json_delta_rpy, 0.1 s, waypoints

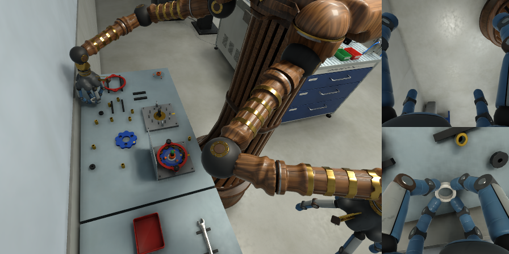R 734 -427 880, 1 0 -100, 96 28 1, 33, tips 0 -26 178, 27 -1 178, 1 27 178, -26 1 178. L 212 686 1111, 0 0 -100, 50 -87 0, 195, tips 0 110 179, 110 0 179, 0 -110 179, -110 0 179. Base. Camera 744 600 1763, -37 -53 -77, -87 48 9

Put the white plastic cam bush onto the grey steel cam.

{"right": {"position": {"x": -15.8, "y": 13.3, "z": 34.7}, "rotation": {"roll": 0.2, "pitch": 0.5, "yaw": 0.5}, "grip": 0.10, "thumb": {"thumb_x": 0.0, "thumb_y": 12.4, "thumb_z": -6.5}, "index": {"index_x": -17.6, "index_y": 0.6, "index_z": -9.6}, "middle": {"middle_x": -0.4, "middle_y": -18.8, "middle_z": -10.0}, "ring": {"ring_x": 18.5, "ring_y": -0.9, "ring_z": -9.7}}, "left": {"position": {"x": -0.5, "y": 0.7, "z": -0.3}}, "base": {"forward": 0.1, "left": 0.7, "turn_left": 0.0}}
